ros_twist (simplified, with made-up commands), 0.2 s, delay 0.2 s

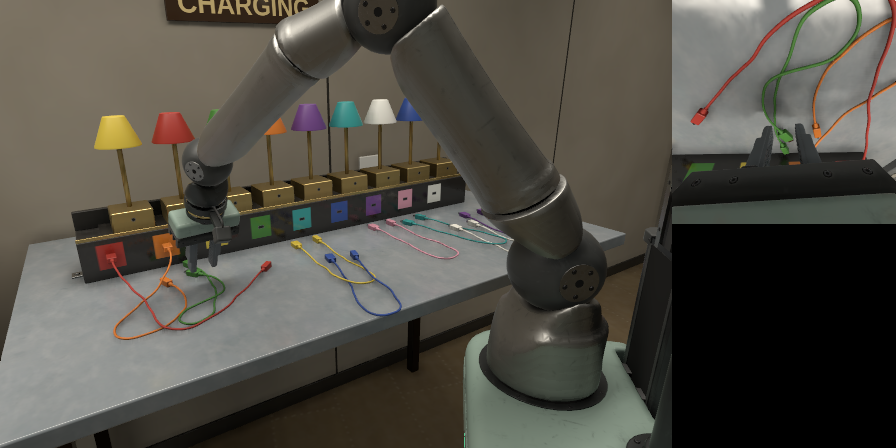R 618 -92 52, 32 -27 -91, 63 77 -1, 29. Base. Camera 177 584 377, 24 -92 -32, -97 -25 -3

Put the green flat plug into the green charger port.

twist: {linear: {x: 0.046, y: -0.023, z: 0.004}, angular: {x: -0.01, y: 0.02, z: 0.24}}
gripper: {position: 0.029}
cmd_vel: {linear: {x: 0.000, y: 0.000}, angular: {z: 0.00}}
